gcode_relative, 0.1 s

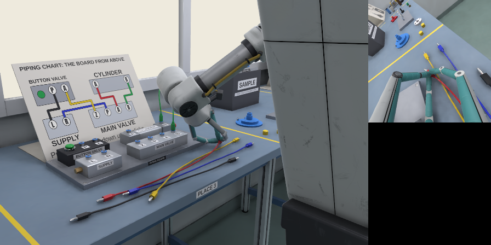R 608 -488 827, 10 -71 -69, -46 59 -67, 0, tips 0 -2 194, 9 -1 196, -8 2 197. Base. Camera -70 268 1187, 71 -64 -29, -67 -75 1

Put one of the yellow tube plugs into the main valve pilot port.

G91 G1 X-7.6 Y-2.1 Z2.9 A-0.1 B0.1 C-3.5 S13.2
